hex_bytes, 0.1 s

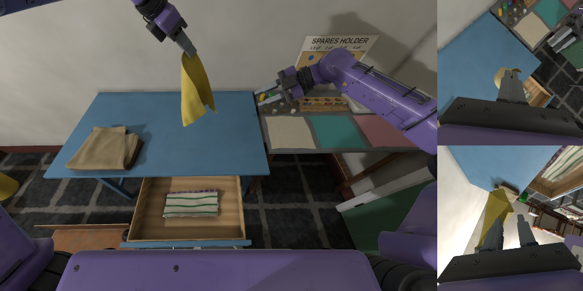R 143 351 442, -84 54 4, 29 50 -82, 30. L -82 217 487, 44 85 30, 58 0 -82, 2. Base. Head 0 55. Camera 1539, 0 82 57, 100 0 0

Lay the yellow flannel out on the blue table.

81380E81784D78F8ADADD8118007F3800800800FCF800800800800800
